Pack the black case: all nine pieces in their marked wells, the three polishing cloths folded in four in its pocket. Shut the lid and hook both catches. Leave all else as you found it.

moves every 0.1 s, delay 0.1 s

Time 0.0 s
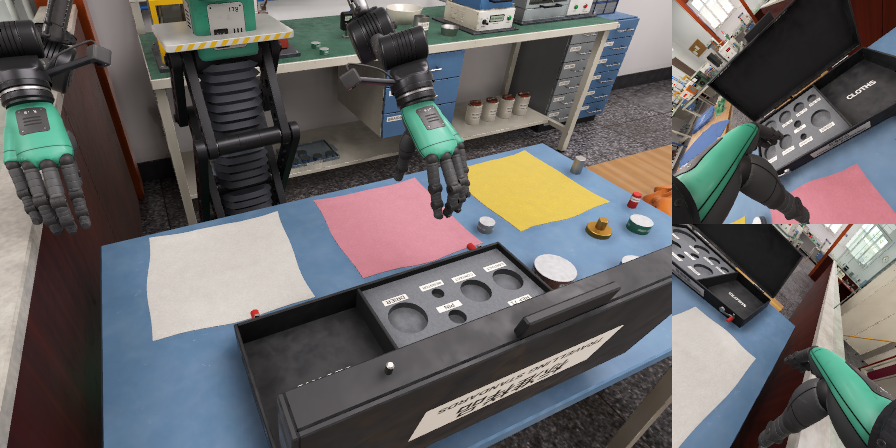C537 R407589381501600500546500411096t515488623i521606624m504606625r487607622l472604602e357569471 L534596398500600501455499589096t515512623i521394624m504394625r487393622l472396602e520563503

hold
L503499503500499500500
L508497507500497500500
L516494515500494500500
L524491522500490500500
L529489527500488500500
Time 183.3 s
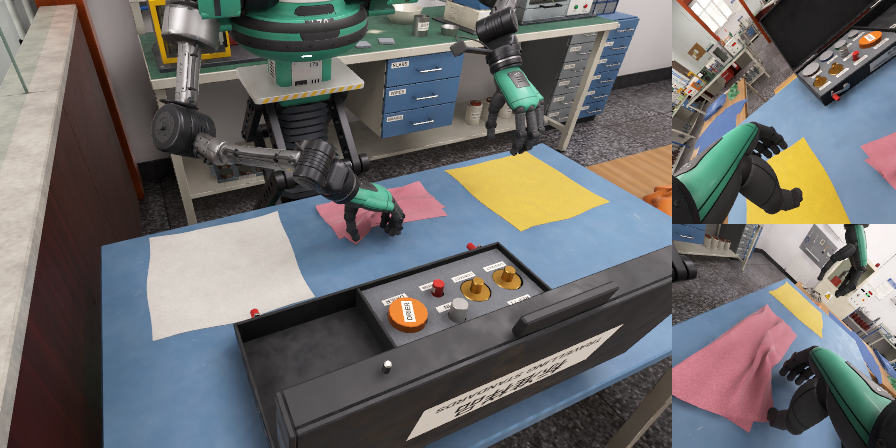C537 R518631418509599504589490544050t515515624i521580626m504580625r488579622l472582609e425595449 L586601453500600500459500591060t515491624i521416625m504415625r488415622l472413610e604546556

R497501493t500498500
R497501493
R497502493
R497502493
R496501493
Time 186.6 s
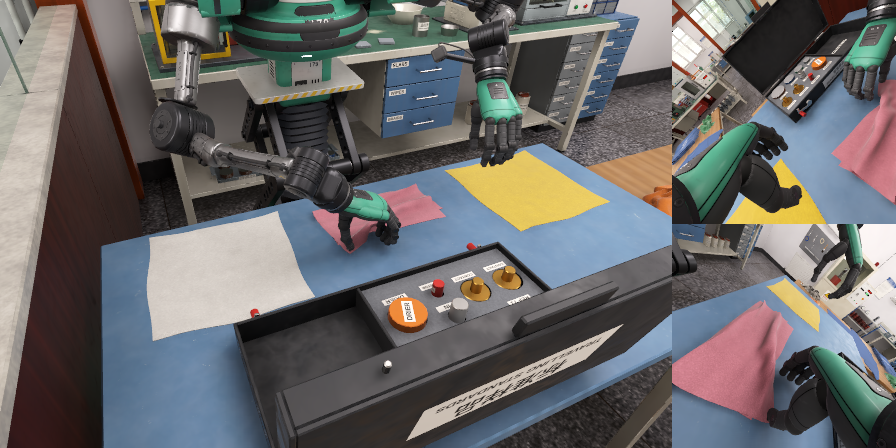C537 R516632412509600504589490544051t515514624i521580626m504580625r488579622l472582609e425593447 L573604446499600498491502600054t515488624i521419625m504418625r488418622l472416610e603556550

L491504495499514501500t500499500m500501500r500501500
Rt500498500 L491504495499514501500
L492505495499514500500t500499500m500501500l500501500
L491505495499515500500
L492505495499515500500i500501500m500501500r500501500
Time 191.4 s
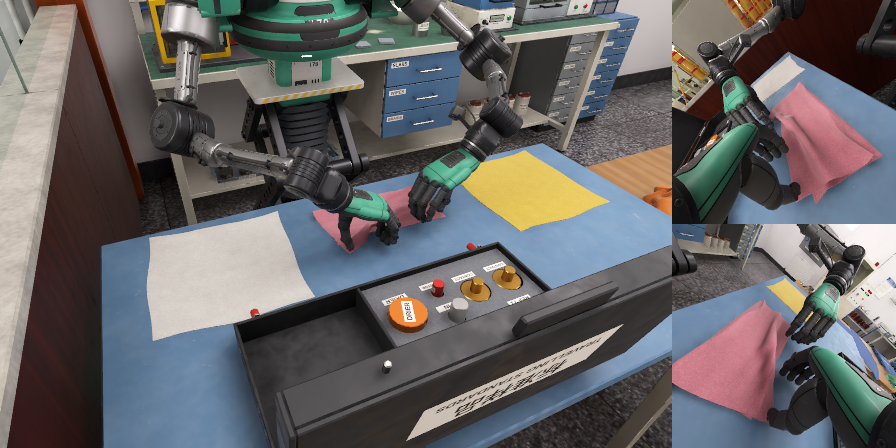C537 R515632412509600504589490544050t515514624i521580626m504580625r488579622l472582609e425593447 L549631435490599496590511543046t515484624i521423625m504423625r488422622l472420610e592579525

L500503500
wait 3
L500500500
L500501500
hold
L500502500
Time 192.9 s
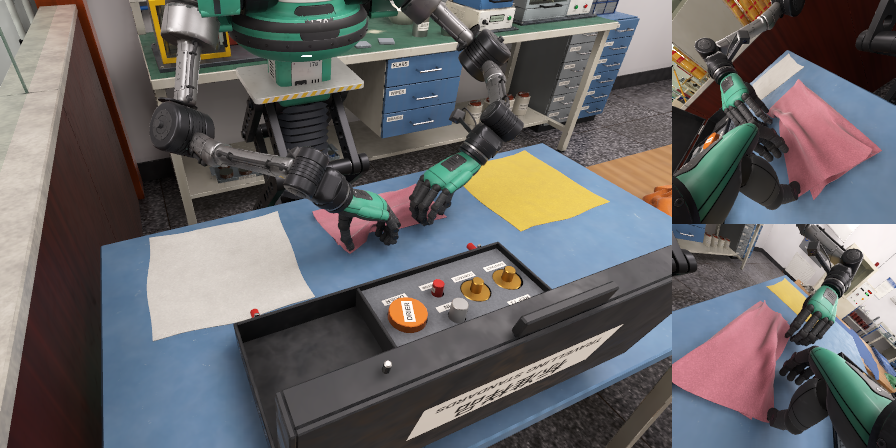C537 R515631412509599504589490544050t515515625i521580626m504580625r488579622l472582609e425593447 L550632434490599496590511543045t515482624i521423625m504423625r488422622l472420610e592579525

L506501496
L506502496
R500502500 L506502496t499502500
L506501497
L506501497t499503501
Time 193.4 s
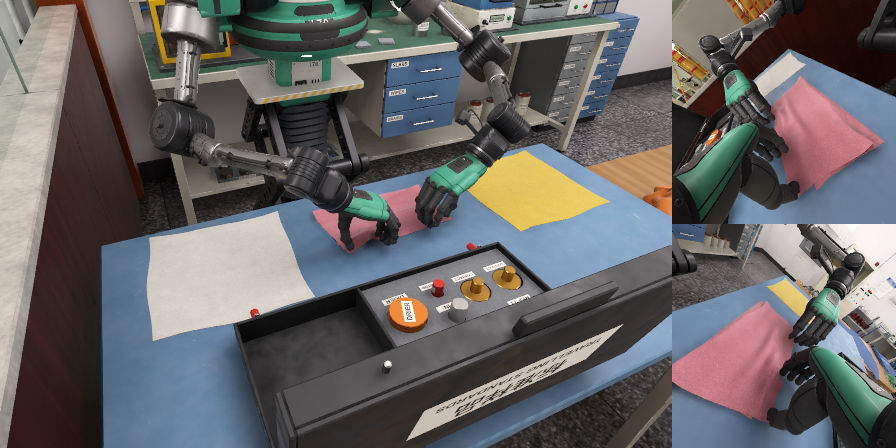C537 R515632412509599504589490544050t515514624i521580626m504580625r488579622l472582609e425593447 L553632432490599496590511543044t515482624i521423625m504423625r488422622l472420610e592579523

L506502497
Rt500498500 L506502497
L506502497
Lt499504500
L502502499
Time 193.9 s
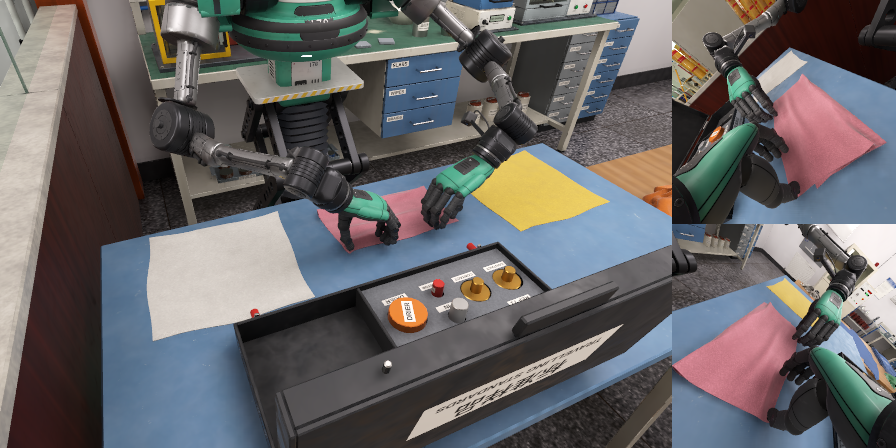C537 R515632412509599504589490544050t515514624i521580626m504580625r488579622l472582609e425593447 L555632431490599495590511543044t515482625i521423625m504423625r488422622l472420610e591579523

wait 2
Rt500499501i500499500m500499500r500499500l501499500 Lt500502500i500501500r500501500
R500502500t500503500i500497500r500494500l501494500 Lt500501500l500501500
R500503500500500501500t500501500i500498500r500499500l500499500 L501503500500500499500m500501500r500502500l500500499
R499504500499500502500t500504500i500498500m500499500r500496500l500495500 L501504500501500498500t500497500i500501500r500506500l500505500
R500504500499500503500t500501500i500498500m500499500r500501500l499500500 L500504500502500497500t500499500r500501500l500500499
R500503499499500503500t500502500r500497500l500496500 L500504500502500496500t500497500i500502500r500504500l500505500
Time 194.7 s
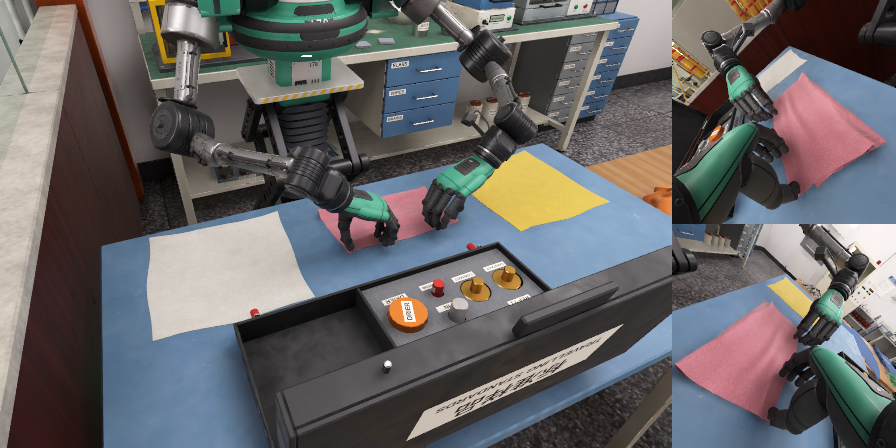C537 R515632412508600503590492544047t515516624i521577626m504579625r488576622l472579609e425593447 L556632431492600496590509543043t515482624i521423625m504424625r488424622l472422609e591579522

R500503499499500503500t501507499i500495499m500497499r500496500l500496500 L500504500502501496500t500501500m500501500r500498500l500499500
R499503499499500503500t500502500i500499500m500497500r500500499l501500500 L500503500502501497500t500497500r500504500l500504500
Rt500504500i500496500m500498500r500496500l500497500 L500503500501500498500t500502500r500498500l500498500
R500503500t500507499i500495499m500498500l500497500
R500503501500500500500r500495500l500495500
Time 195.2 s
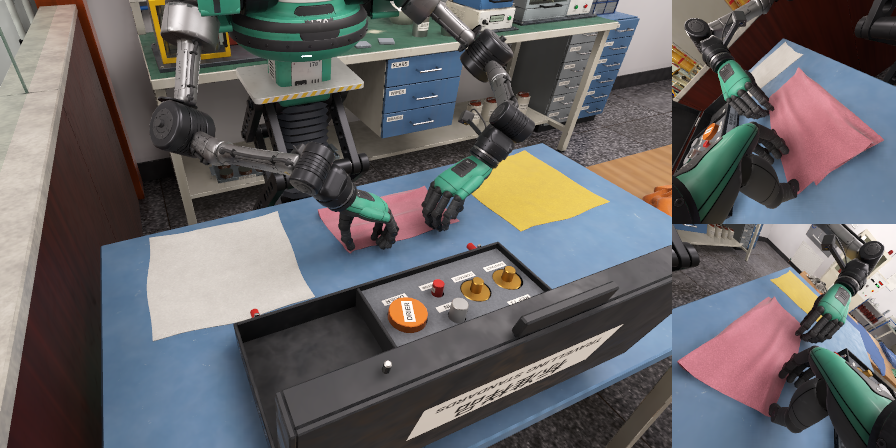C537 R515632412502600501590498543039t515521624i521574626m504576625r488574621l473575609e426592446 L556633431498600499590502543040t515479624i521425625m504425625r488427622l472425609e592578521

Rt500504500m500498500
Rt500500501i500499500r500497500l500498500 L500503499t499503501
R501502500t500498501l500498500
Ri500500501r500498500 Lt499503501
Rm500499500r500498500l500498500
Lt499503501
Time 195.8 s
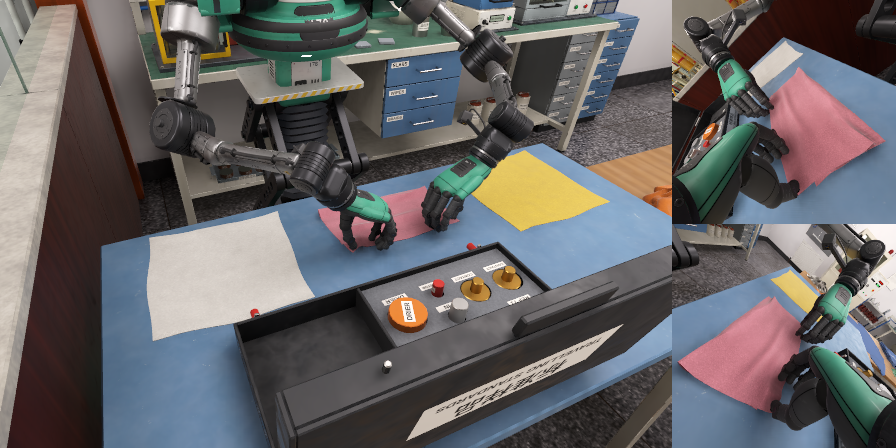C537 R515632412502600501590498543031t515525624i521569625m504573625r488566622l472568609e426592446 L556633431499600499590502543041t515480624i521425625m504425625r488425622l472423609e591578520

Rm500499500 Lt499501500i500501500m500501500r500502499l500502500
Rr500501500l500501500 Lt500498500r500506499l500506500
R501503500i500501500m500499500r500503500l500503500 L500503500t500499500r500502500l500502500
R502503501t500498501i500502500r500505500l500505500 L499503499t500498500r500503500l500503500
Rt500500501i500501500m500499500r500503500l500503500 L497503499t500490498i500505499m500502499r500502500l501502500
R502504501t500502500i500499500r500498500l500498500 L497503499t500496500i500503500m500503500
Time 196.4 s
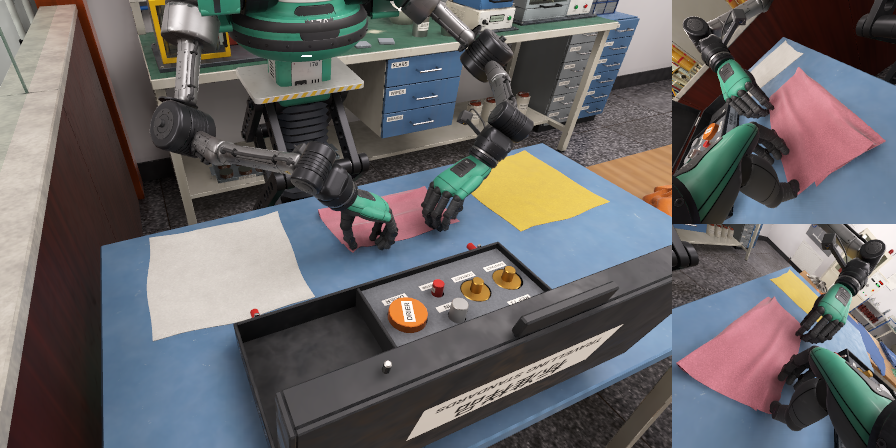C537 R515632412502600501590498543032t515523624i521570625m504572625r488569622l472572609e426592446 L556633431499600499590502543039t515480624i521426625m504426625r488429622l472427609e591578520

R502504501t501508498i500495499m500498499r500495500l500495500 L497503499t500496500i500504500m500504500r500503500l500503500
R502503501t501516496i500491498m500496499 L498502498t500499501i500503501m500503501
R502503501t502523493i500488497m500494498 L498503498t500497500i500504500m500504500r500503500l500503500
R502502501t503526490i499486496m500492498r500499500l500498500 Li500504500m500504500
R502502501t502520492i499488496m500493498r500498500l500497500 L498503499t500494499i500504499m500502500r500504500l500504500
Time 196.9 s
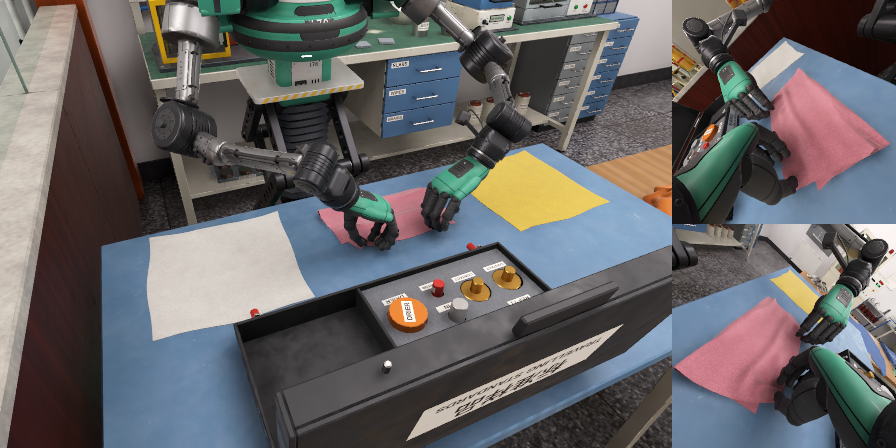C537 R516633412502600501590498543007t516541620i521560623m504566623r488565622l472567609e427593446 L555633430499600499590502543028t515474624i521432625m504431625r488433621l472431609e591579520

R502502500t501511496r500496500l500496500 L497503499t502481495i500510498m500504499r500504500l500504500
R502502500i500490497m500496500r500496500l501496500 Lt503470489i500515495m500507497
R502503501r500496500l501496500 L498503499t503472488i499515495m500508497r500503500l500503500
R502503501t501509496i500489497m500497500r500497500 L499502499t502481491i499513495m500507498r500503500l500503500
Rt501507497m500497500r500496500l500497500 L498502499t502486494r500503500l500503500
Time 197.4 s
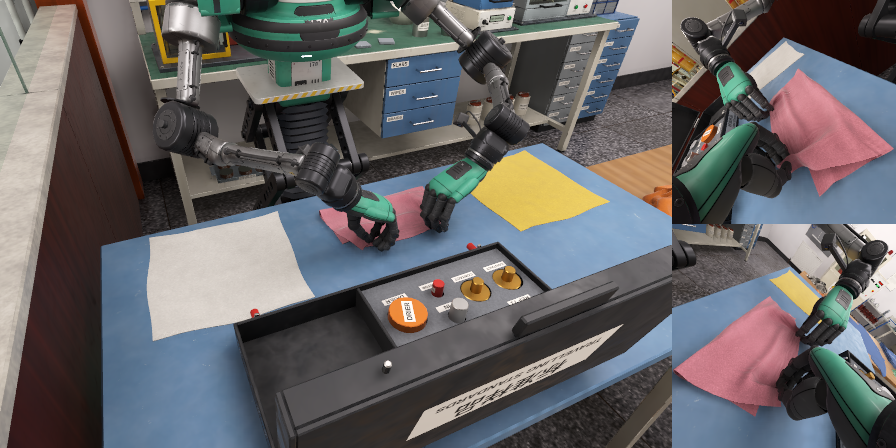C537 R517633413502600501590497543000t516550617i521555622m504559623r488560622l473562609e427593446 L553634430498600499590502543000t516454618i521441623m504438623r488438621l472436609e591579519

R501503501t502505499i499492498l500497500 Lt502486494i500513496m500505499r500503500l500503500
Rt500484507i500506503m500504503r500499500l499500500 L498503499t502485493i500514495m501506498
R502503501t500488507i500502503m500500503r500499500l500499500 L498503499t502484493i500515495m501507498r500503500l500503500
Ri501501502m500499502 L498503499i499516495
R502504501t501495502i500503501m500501500r500498500l500497500 L498504499m500507498
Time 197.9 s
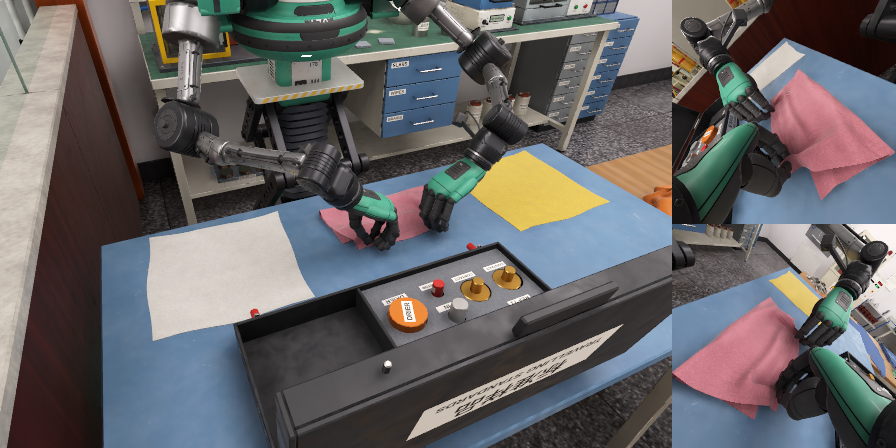C537 R518633413503600501590497543000t514543622i521554624m504558625r488557622l472559609e428593446 L553633429498600498590502543000t517454619i521441624m504439624r488442621l472440609e590579519

R502504501t502510497i500495498m500497499r500496500l500495500 L497504499t502483491i499517494m500508497r500502500l500502500
Rt504522490i499488495m501494497r500496500 L497504498t502481491m500508497
Rt505527486i499485493m501491496 L498503499i500517493m500508497r500502500
R501503500 Ll501501500
Rt505522488m500495498 Lt502480490i499518493m501509497l501501500
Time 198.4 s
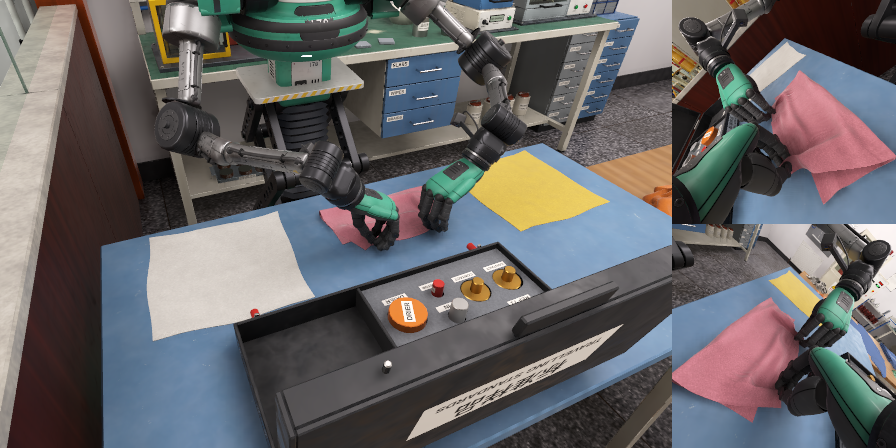C537 R518633414502600501590497543000t514549620i521554624m505554623r488553622l472554609e428593446 L552633429498600499590503543000t517454620i521441625m504440625r488445621l472443609e590579518

Ri499486494 L500504500r500501500
Ll500501500
Rr500499500 Li499519493r500501500l500501500
Ri499485494l500499500 Lm500509496
Lr500501500l500501500
Rm500494497 Lt502479489l500501500
Lr500501500
Li497519492m501508496l500501500
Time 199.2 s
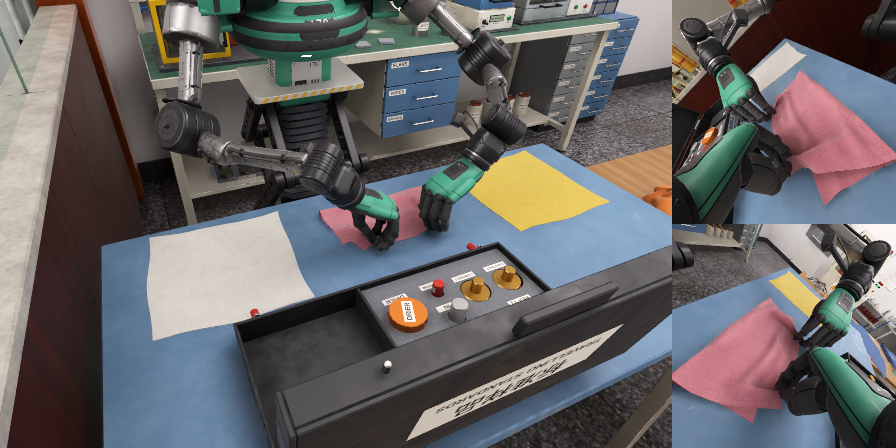C537 R518633414502600501590497543000t513550620i520553624m504555624r488552622l472553609e429593446 L552633429498600498590503543000t517453620i523442626m503442625r488447621l473445609e590580518

Ri500485493
Lm501508496r500501500
Rt502492504i500500501m501500502r500497500l500497500 Lt503481490
Rt502493505i498499502m501498502r500495500l500496500 Lm501508497l500501500
Rm501497501
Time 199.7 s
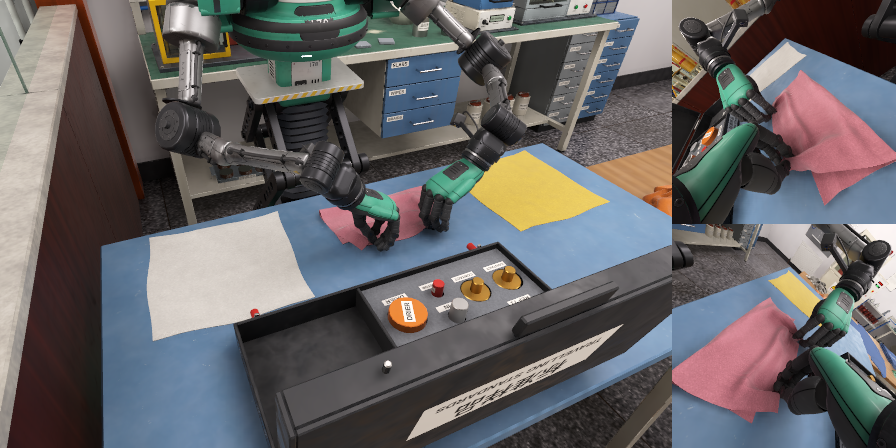C537 R518633414502600501590497543000t513548621i522551624m504555625r488550622l472552609e429593446 L552633429498600498590503543000t516451619i526444625m504443625r488448621l472446609e590580518

Rt503500502i499497500m500495500
Ri500496499m500494500 Lm500509496
Rm500494499 Lr500501500
Rt503504498i499495498m500497498 Li494517493
Rt504519493i498487495m501493497
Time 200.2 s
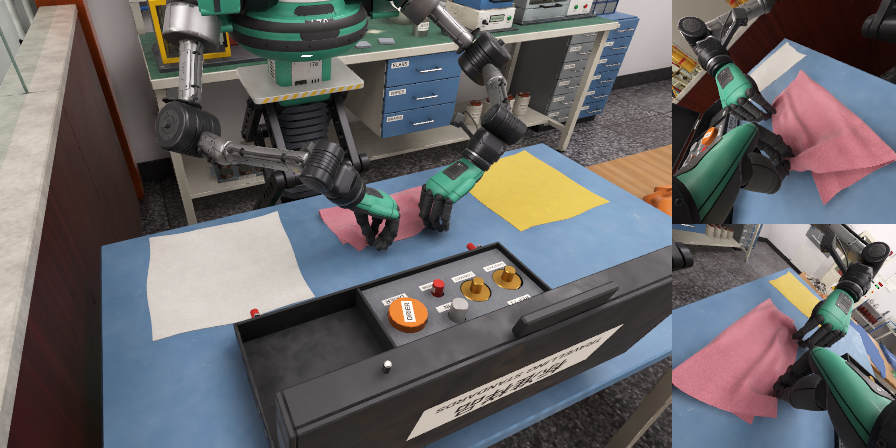C537 R519632414503600501590497544000t513545625i522551626m504551626r488547622l472549609e429593446 L552633429498600498590503543000t515451619i526444625m504443625r488448621l472447609e590580518

R499503499t506531486i497481491m501489495 L501503500
R499499499t507533483i497479489m501488494 L501500500t504481490
R499496500i497480490 L500496501i496518492
R499491502t507530484 L499491502
R498487504 L498486503m501509496l500501500
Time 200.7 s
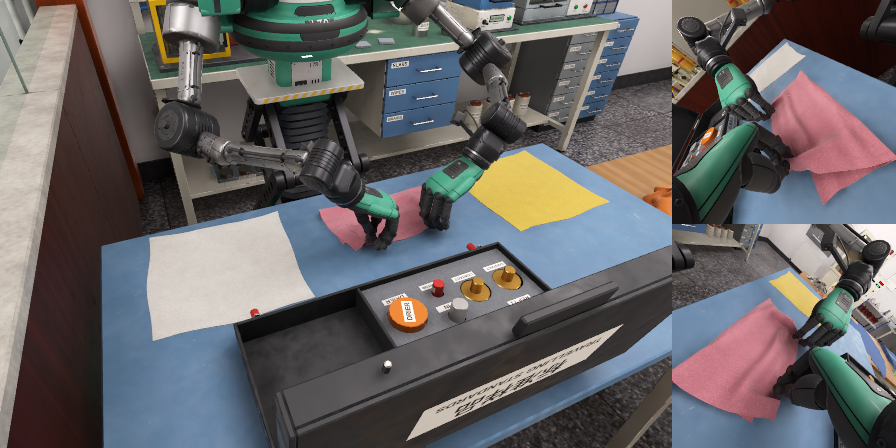C537 R518631414502600501590498543000t512552623i522547625m502552626r488547622l472549609e428593446 L552632429498600499590502543000t515451620i525444626m504443625r488449621l472447609e590579518

R498489504m503488494 L498489503t504481490
Rt503494502i499500500m502499499r500502500
Rt503491502i499502501r500504500l500504500 L500500501
hold
Rt502494501i500501500 L500500500r500501500
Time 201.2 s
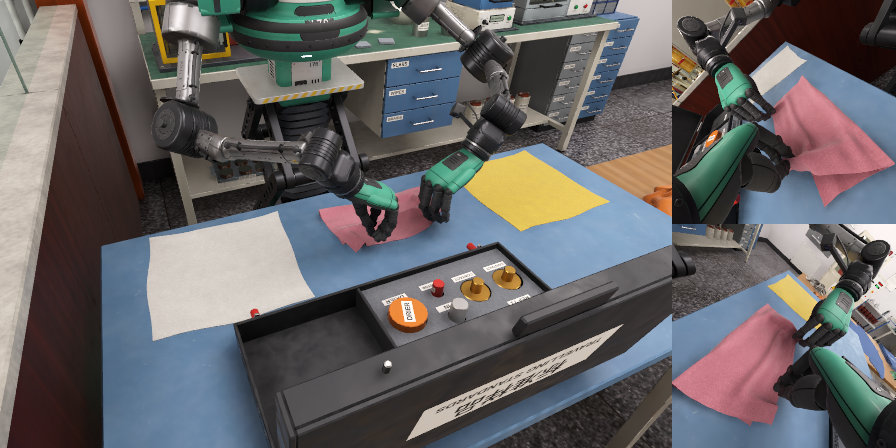C537 R518628415502600501590498543000t512548623i521550626m503553627r488549622l472551609e427592446 L551629430498600499590502543000t515450620i526444626m504443625r488449621l472448609e591578519

Rt502500499i501499500m500497499
Rt502499499i501500500m500498499
Rt502496501i501502501m500499500
Rt501496501
Rt501498500i501501500m500499499
Rt501497500i501502500m500500499
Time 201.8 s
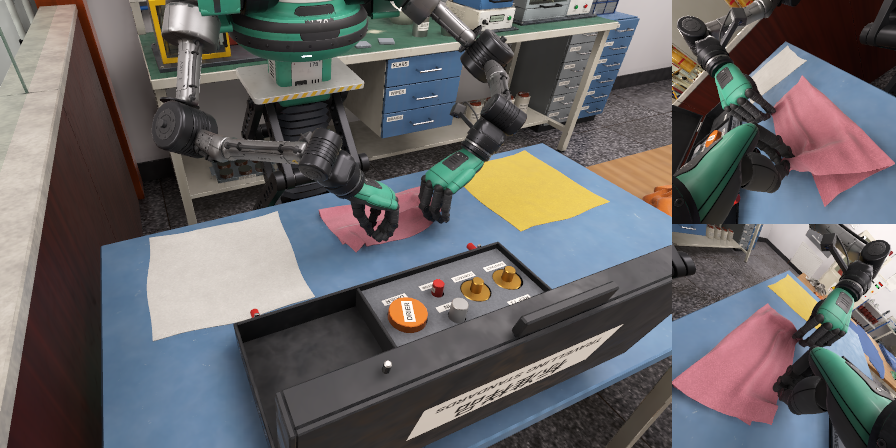C537 R518628415502600501590498543000t512546622i522549625m503552627r488551622l472553609e427592445 L551629430498600499590502543000t515450620i526444626m504443625r488450621l472448609e591578519

hold
Rt501499500i501503501m500499500
Rt500498500i501507502m499500500r500501500
R500499500t500494501i502507502m499503500r500504500l500503500
Rt500489501i502509502m500508501r500506500l500506500
Rt500488501i501512502m501508501r500504500
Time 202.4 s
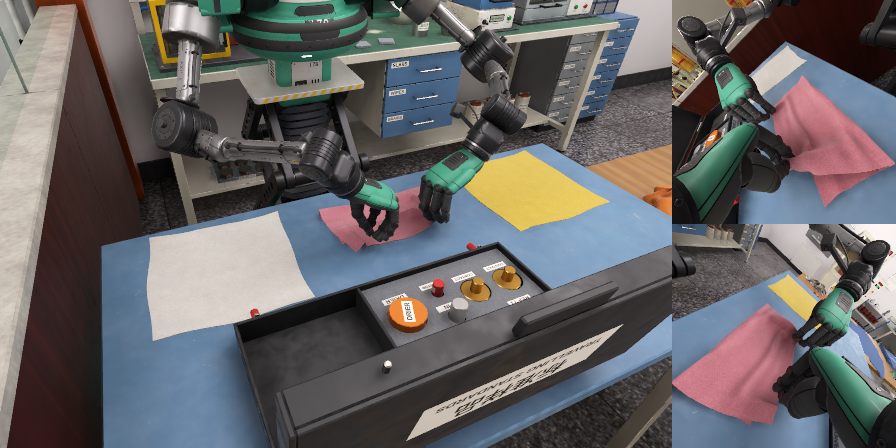C537 R518628415502600501590498543000t512543622i523550626m502553626r488553622l472555609e427592445 L551629430498600499590502543000t515450620i526444626m504443625r488450621l472448609e591578519

Rt501493501i500508501m501505500r500504500l500505500
Ri500507500m501501499r500503500
Rt502497501i500505499m501503499r500506500l500505500
Ri499506499
R500499499t501496501i499507500m500504500r500505500l500505500
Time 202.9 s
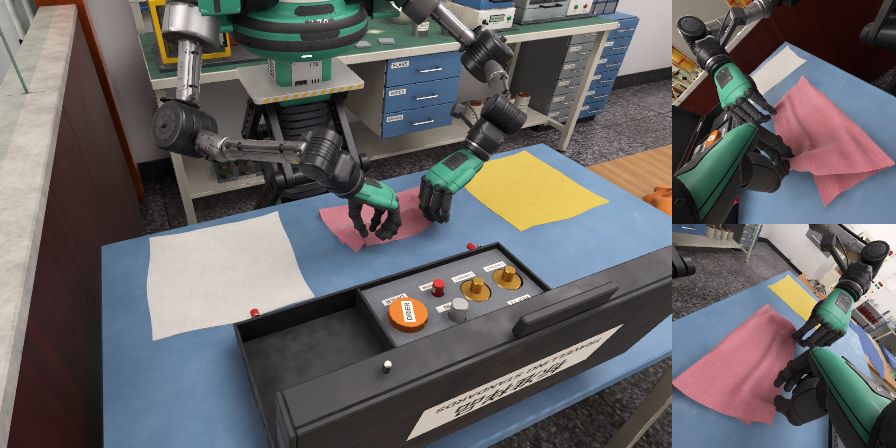C537 R518628415502600501590498543011t513533623i523558626m503560626r488560622l472562609e427592445 L551629430498600499590502543000t515450620i526444626m504443625r488450621l472448609e591578519

R501500499t501496501i499506500m500504500r500504500l501504500
R501500499t501495501i499506500m500505500r500505500l501505500
R501501499t501495500i499505499m500505500r500505500l500505500
R500502499t501497500
R500502499500500499500t500495500i500505500m500505500r500506500l500506500
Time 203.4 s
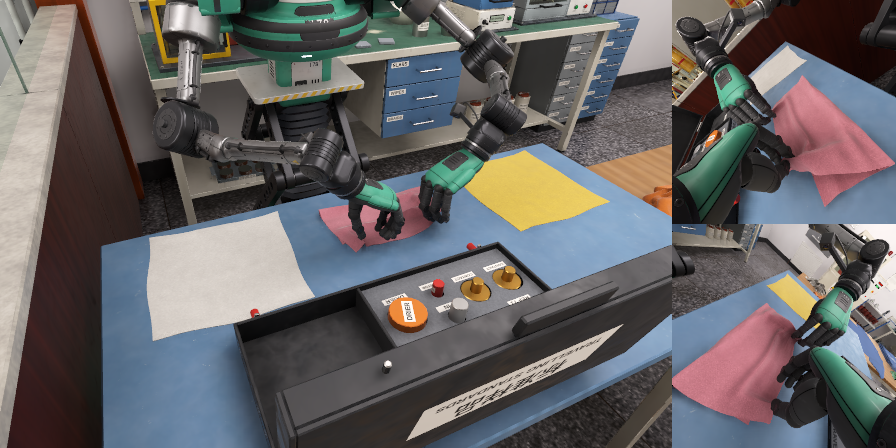C537 R518628414502600501590498543027t515526624i521567625m504568626r488568622l472570609e428592445 L551629430498600499590502543000t515450620i526444626m504443625r488450621l472448609e591578519

R500502500t500497500i500503500m500503500r500504500l500503500
R500502500t500493500i500506500m500506500r500507500l500506500
R500502500t500496500i500503500m500503500r500503500l500503500
R500502500t500492500i500507500m501507500r500507500l500507500
R500502500501500499500t500497500i500503500m501503500r500502500l500503500
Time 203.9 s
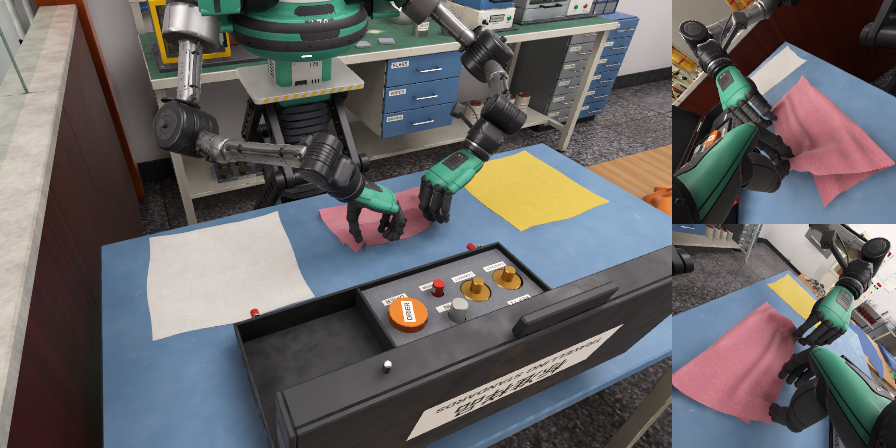C537 R518629414503600501590497543040t515519624i521574626m504574626r488575622l472577610e428592446 L551629430498600499590502543000t515450620i526444626m504443625r488450621l472448609e591578519

R500502500t500493500i500507500m500507500r500507500l500507500
R500502500
Rr500504500
R500502500
R500502500500501499500
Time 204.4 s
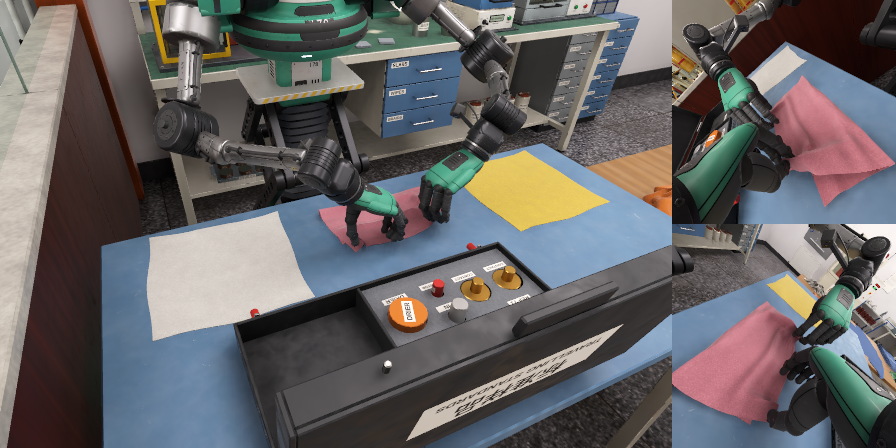C537 R518630414504600502590496543054t514513624i521581626m504581626r487582622l472584610e428593446 L551629430498600499590502543000t515450620i526444626m504443625r488450621l472448609e591578519

R500502500
R500501500
R500501500
R500501500
R500501500
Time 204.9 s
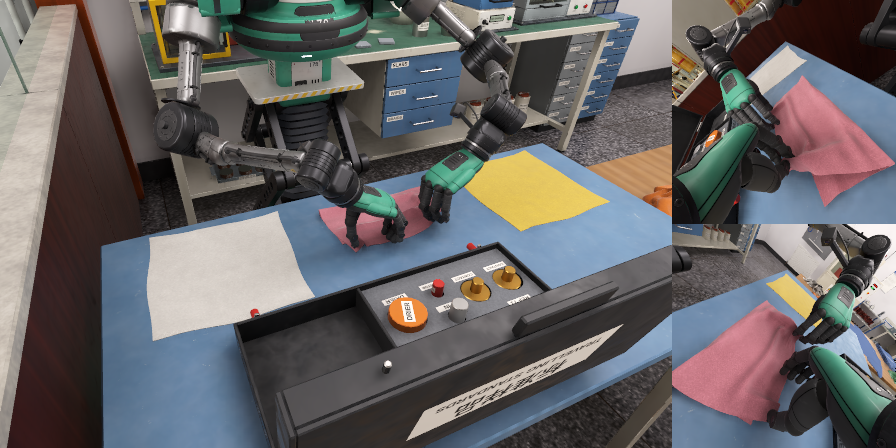C537 R518631414505600502590495543054t514513624i521581626m504581626r487582622l472584610e428593446 L551629430498600499590502543000t515450620i526444626m504443625r488450621l472448609e591578519

R500501500
hold
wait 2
R500500500
R500502500
R500503500
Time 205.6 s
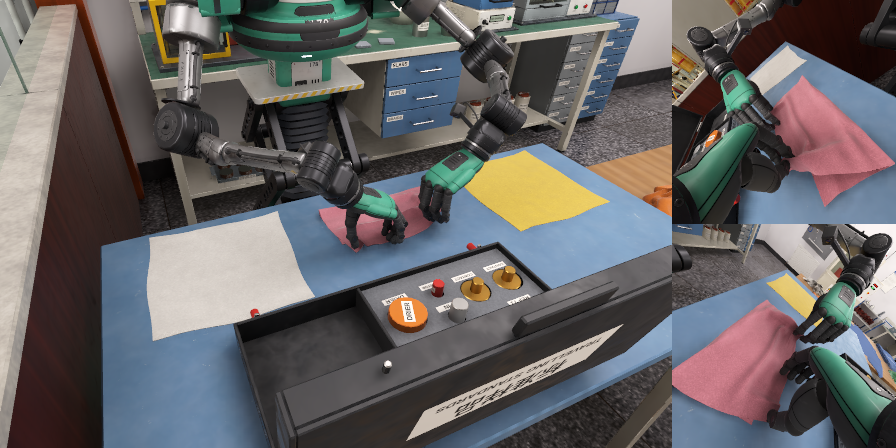C537 R518632414505600502590495543054t515512624i521581626m504581626r487582622l472584610e428593447 L551629430498600499590502543000t515450620i526444626m504443625r488450621l472448609e591578519

R500504501
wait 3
Rt501501501
hold
hold
Rt501501500
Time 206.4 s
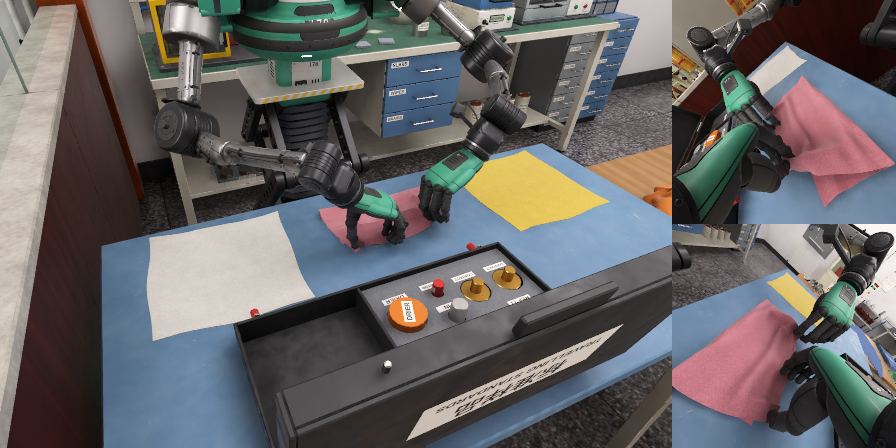C537 R519632414504600502590495543054t515512625i521581626m504581626r487582622l472584610e428593446 L551629430498600499590502543000t515450620i526444626m504443625r488450621l472448609e591578519

Rt501502500i500499500m500499500r500496500l500496500
R500504500t501508499i500496499m500497499r500494500l500494500
R501503501t500505500i500496500m500496500r500496500l500497500
Rt501510499i500495500m500497500r500496500l500496500
R501503501t500501500i500498500r500498500l500499500
R501503501t501504500i500498500m500498500r500496500l500496500
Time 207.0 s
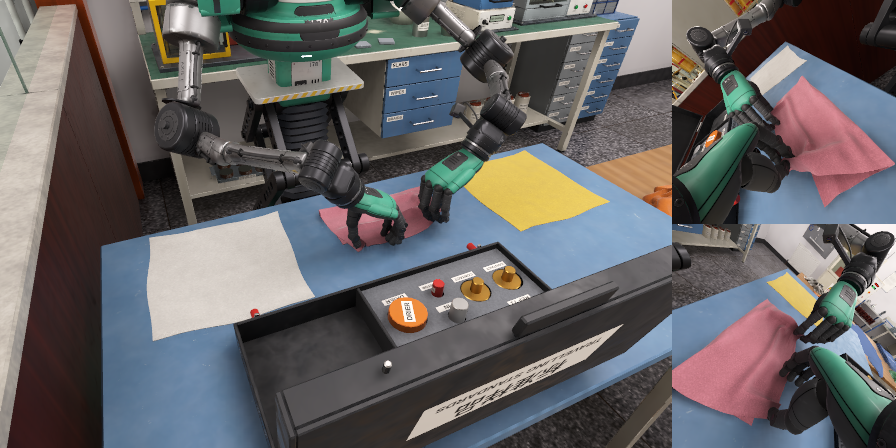C537 R519632414504600502590495543046t515516624i521577625m504578625r487577622l472579610e428593446 L551629430498600499590502543000t515450620i526444626m504443625r488450621l472448609e591578519

Rt501512498i500494499m500495499r500495500l500495500
R501503501t500504500i500497500m500495500r500498500l500498500
R502503501t500503500i500496500m500495500r500498500l500497500
R502502501t500501500i500499500m500499500r500497500l500497500
R501502501t501511498i500494499m500498499r500496500l500496500
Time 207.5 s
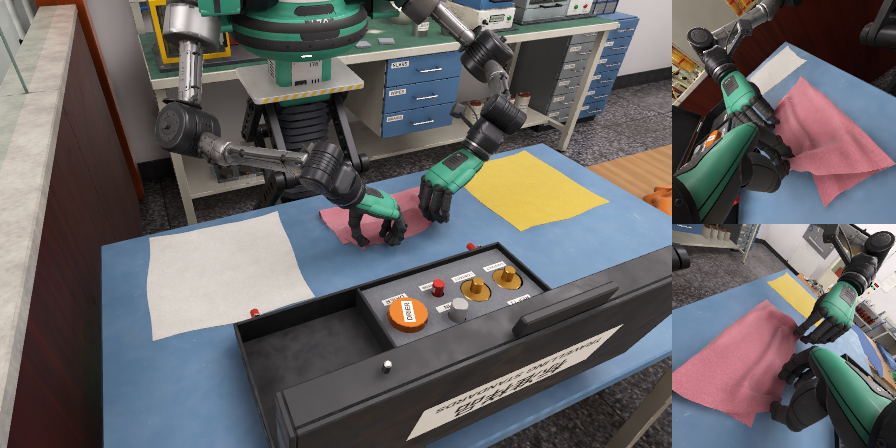C537 R519632414505600502590495543034t515523624i521572625m504572625r488572622l472574610e428593447 L551629430498600499590502543000t515450620i526444626m504443625r488450621l472448609e591578519

R501502501t500502501i500497500m500496500
R501502501t500501501i500497500r500497500l500497500
R501501501t499499502i500498501m500496501
R501502501t499501501i500497501m500495500r500496500l501496500
Rt499502500i500496500
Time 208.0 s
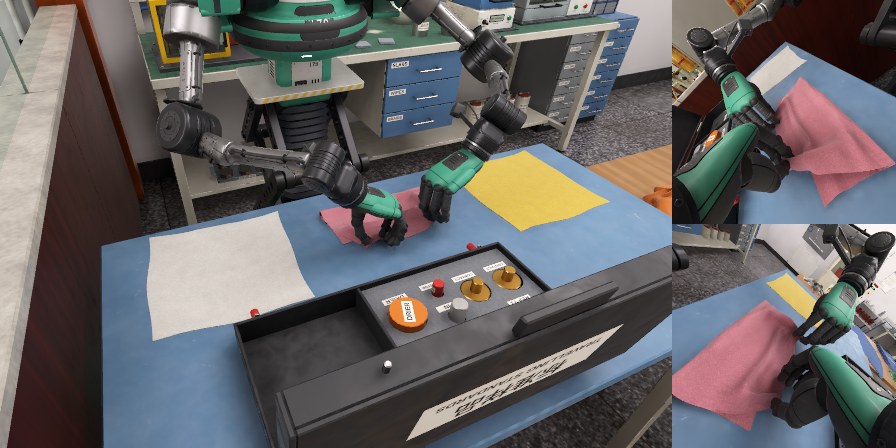C537 R520632415505600502590495543025t516528624i521567625m504568625r488567622l472569610e429593447 L551629430498600499590502543000t515450620i526444626m504443625r488450621l472448609e591578519

R501503501t500504500i500495500m500495500r500496500l500495500
Rt501510497i500495498m500498499r500495500l500495500
R501503501t502522493i499489497m500495498r500495500l500495500
R501503501t504531487i499484494m501492497r500496500l500496500
R502501500
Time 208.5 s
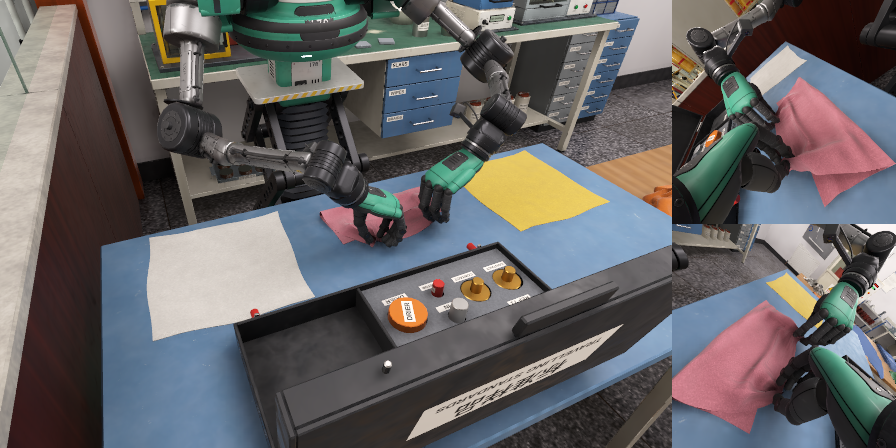C537 R521633415505600502590495543008t516538622i521559624m504562624r488560622l472562610e429594447 L551629430498600499590502543000t515450620i526444626m504443625r488450621l472448609e591578519

R501501500i499487495m500494498r500498500l500498500
R501503501t502519491i499486495m500495498r500497500l500498500
R501503501i499485494m500494498l500498500
Rt503520490i500484494r500497500l500498500
Rt503520490i500483494m500494498l500498500
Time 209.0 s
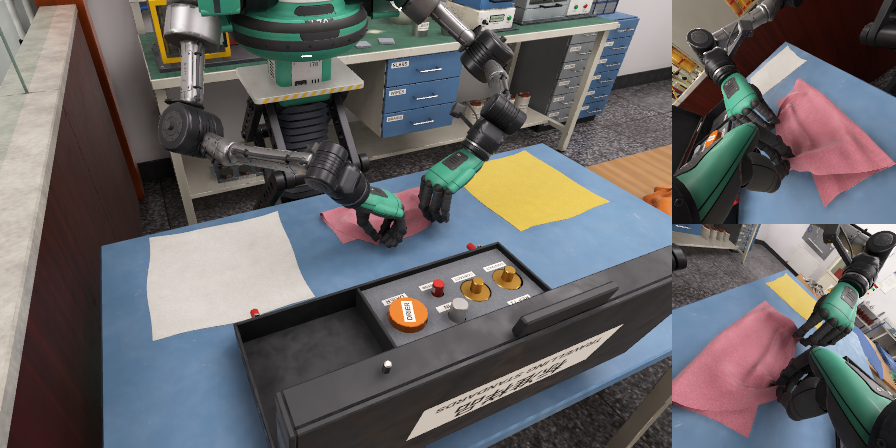C537 R521633415505600502590494543000t516545620i520559624m504557623r488556622l472558610e430594447 L551629430498600499590502543000t515450620i526444626m504443625r488450621l472448609e591578519

Rt503520490
Rt503520490m500497499r500498500l500498500
Ri498482493l500498500
Rt503520490m500497500r500498500
Rl501498500
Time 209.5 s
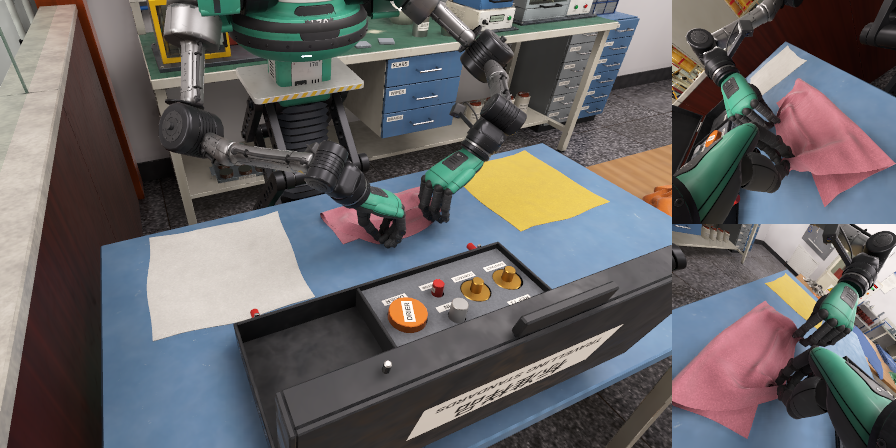C537 R522632415505600502590494543000t516548620i523558625m504551622r488553622l472555610e430594447 L551629430498600499590502543000t515450620i526444626m504443625r488450621l472448609e591578519

Rt503520489i497481492r500498500
Rm501497499
R500502500l500499499 L500499500
R500501500i499480492 L500498500
R500498500 L500496501
R499494501t504520489 L499493502
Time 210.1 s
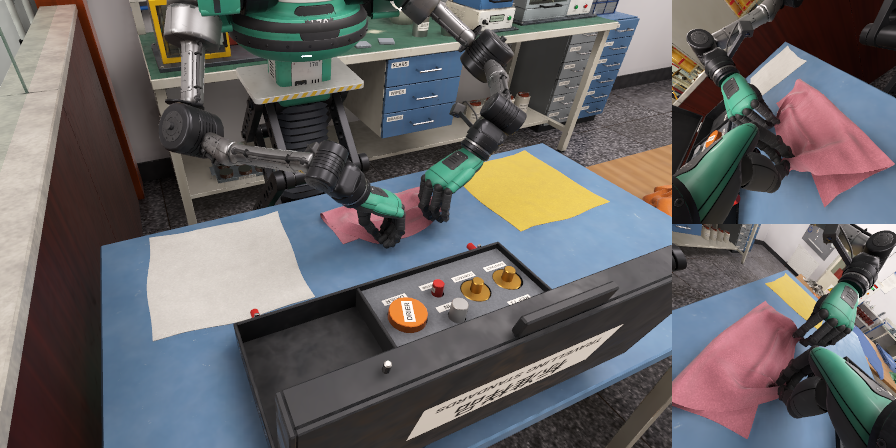C537 R522632415505600502590495543000t515548620i522558625m505550623r488551622l473553609e430594447 L551628430498600499590502543000t515450620i526444626m504443625r488450621l472448609e591578519

R498489503 L498490504
R497485505 L496488506
R497483507 L496486508
R497483508 L495486510
R496483509 L495486510
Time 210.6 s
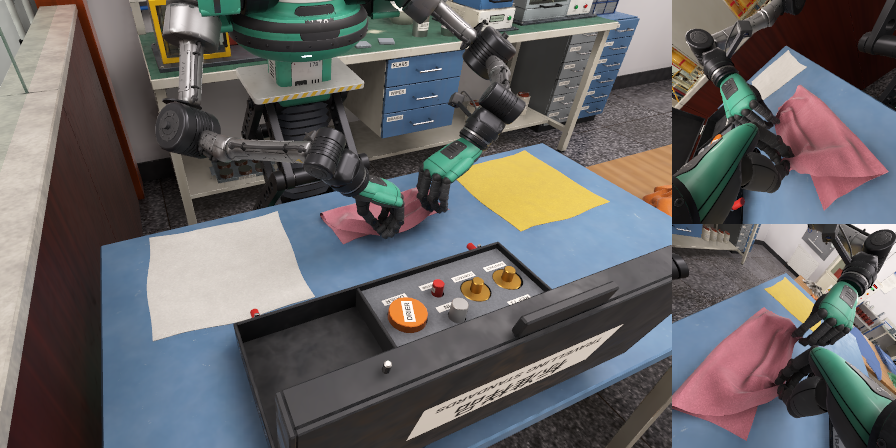C537 R521627417505600502590495543000t515549620i523558626m505550623r488551622l473553609e428593446 L550624433498600499590502543000t515450620i526444626m504443625r488450621l472448609e593577521

R495484510 L495486511
R495484512 L495486511
R494485513 L494487512
R494485513 L494488512
R494486513 L493488513
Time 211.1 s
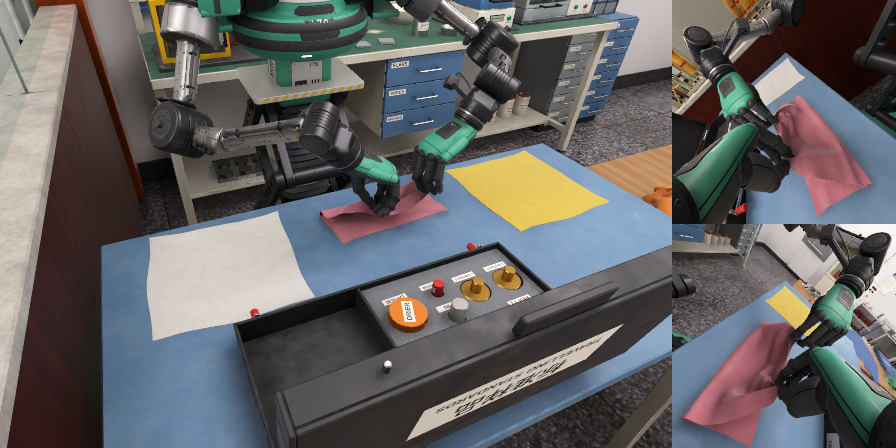C537 R518618423505600502590495543000t515549620i523558626m505550623r488551622l473553609e424593447 L547616439498600499590502543000t515450620i526444626m504443625r488450621l472448609e596574526

R493487514 L493489513
R493488514 L493490514
R493489515 L493491514
R493490516 L493492514
R492491517 L493492514
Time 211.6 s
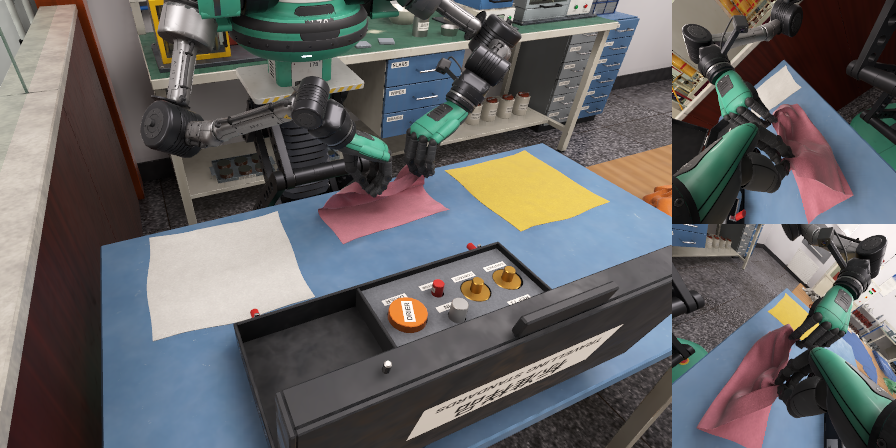C537 R515612430505600502590495542000t515549620i523558626m505550623r488551622l473553609e420593448 L543611445498600499590502543000t515450620i526444626m504443625r488450621l472448609e598572530

R492492517 L492493515
R492494517 L492494516
R492495517 L492496516
R491496517 L492497516
R491497516 L492497515
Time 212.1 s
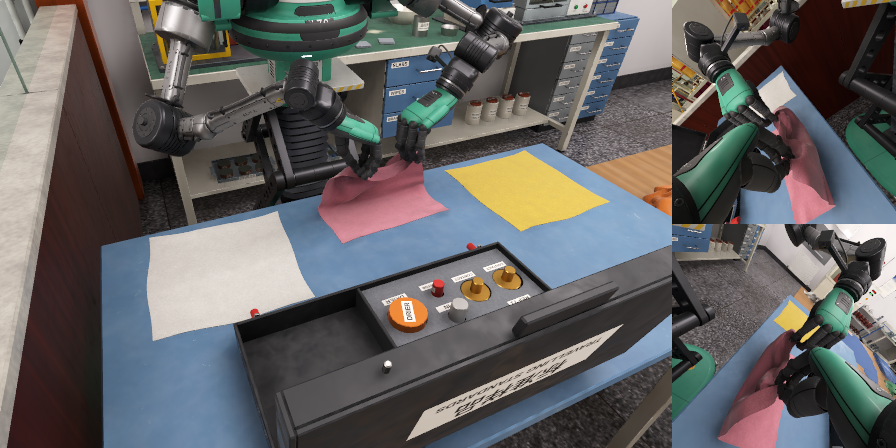C537 R511608439505600502590495543000t515549620i523558626m505550623r488551622l473553609e416594450 L540608453498600499590502543000t515450620i526444626m504443625r488450621l472448609e599569536

R493498515 L493498513
R495498512 L495499511
R496499509 L497500508
R497500506 L498499505
L499499502
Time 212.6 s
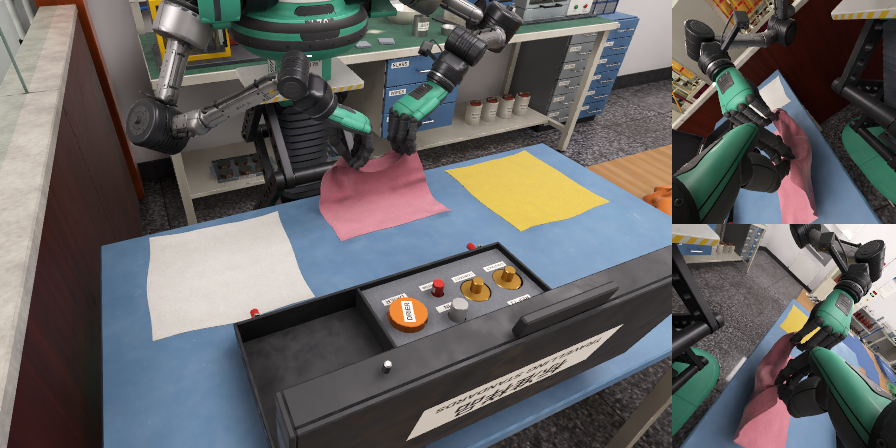C537 R507607446505600502590495542000t515549620i523558626m505550623r488551622l473553609e411594453 L536607460498600499590502543000t515450620i526444626m504443625r488450621l472448609e601566540

L499500501
hold
hold
hold
R500501500 L500501500
R500502500 L500502499
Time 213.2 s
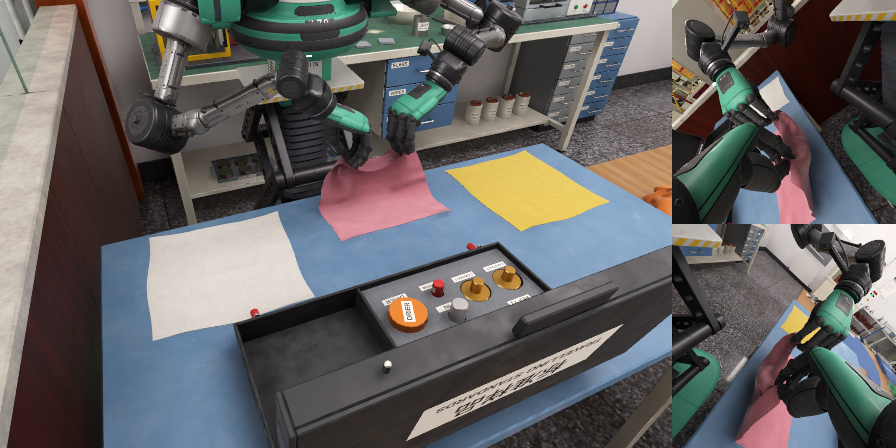C537 R507607446505600502590495543000t515549620i523558626m505550623r488551622l473553609e411594453 L536607460498600499590502543000t515450620i526444626m504443625r488450621l472448609e601566541

R500506499 L501506498
R501508497 L502509497
R502511495 L503511495
R504512493 L503512494
R504513492 L504513493
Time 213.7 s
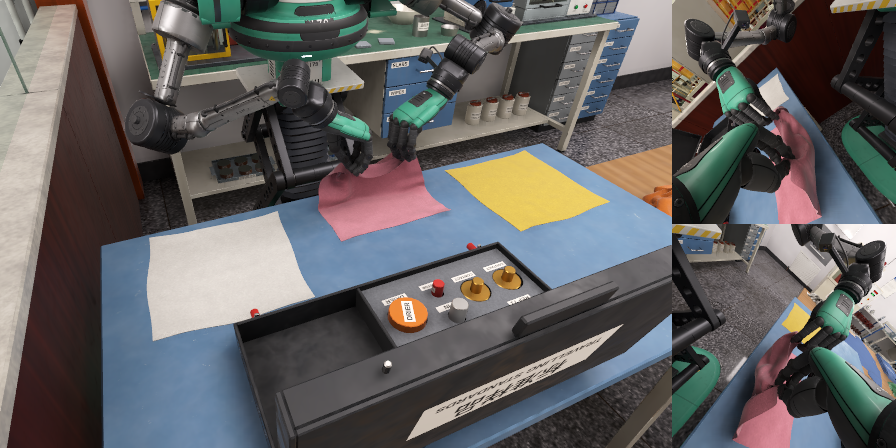C537 R508612444505600502590495543000t515549620i523558626m505550623r488551622l473553609e411595454 L537612458498600499590502543000t515450620i526444626m504443625r488450621l472448609e600568540

R504512491 L505513492
R505512491 L505513490
R505511490 L505512490
R505511489 L506511490
R505510489 L506511489
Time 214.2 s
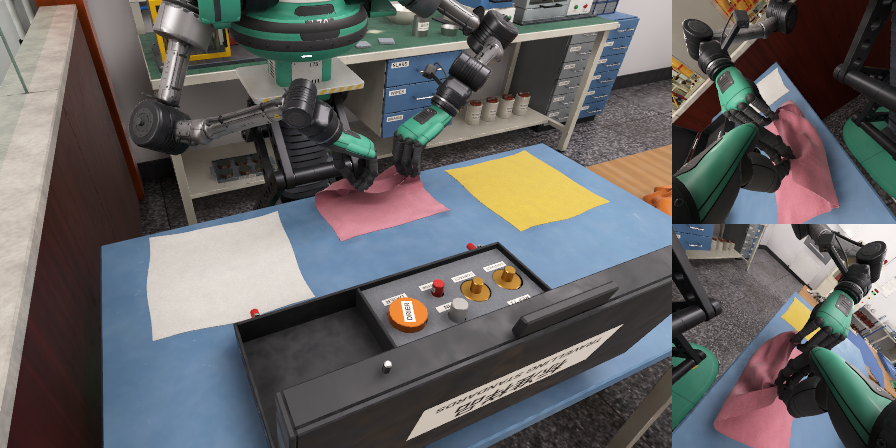C537 R510618440505600502590495543000t515549620i523558626m505550623r488551622l473553609e413595454 L540618454498600499590502543000t515450620i526444626m504443625r488450621l472448609e598571538

R506510489 L506510489
R506509489 L506510489
R506509488 L506509488
R505509488 L506509488
R506509488 L506509488
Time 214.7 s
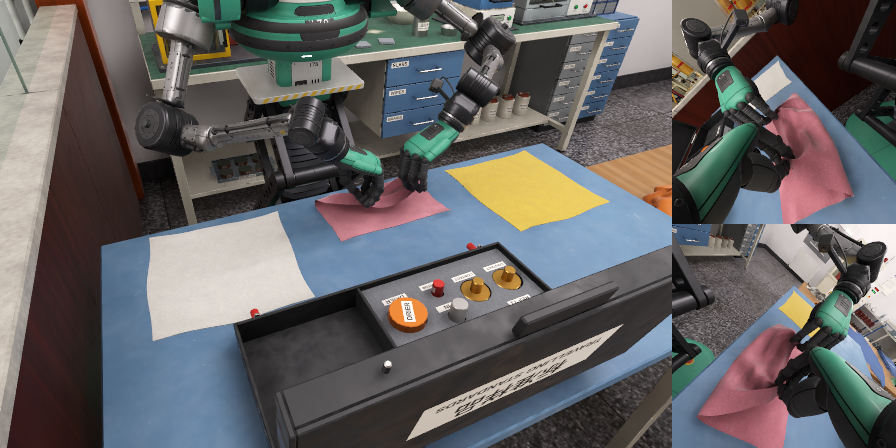C537 R513623434505600502590495543000t515549620i523558626m505550623r488551622l473553609e416596453 L543623448498600499590502543000t515450620i526444626m504443625r488450621l472448609e596574534

R506508488 L507509488
R506508488 L507508488
R506507488 L506507488
R505506490 L505506489
R504504492 L504505491
